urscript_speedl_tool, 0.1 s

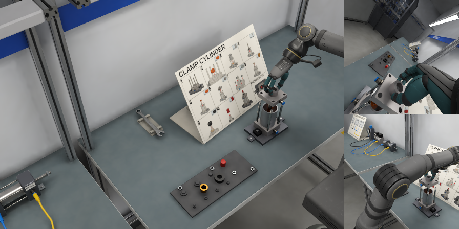R 324 1009 1067, -10 99 -9, -86 -13 -50, 26, tips 11 19 104, 20 57 105, 5 58 105. Base. Camera 1220, -2 72 69, 100 3 0

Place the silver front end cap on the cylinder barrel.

speedl(in_tool([-0.001, -0.005, 0.040, 0.00, 0.00, 0.00]), a=5)
rq_move(218)
set_thumb([0.000, 0.000, 0.000])
set_index([0.000, 0.000, 0.000])
set_middle([0.000, 0.000, 0.000])
set_base([0.000, 0.000, 0.00])
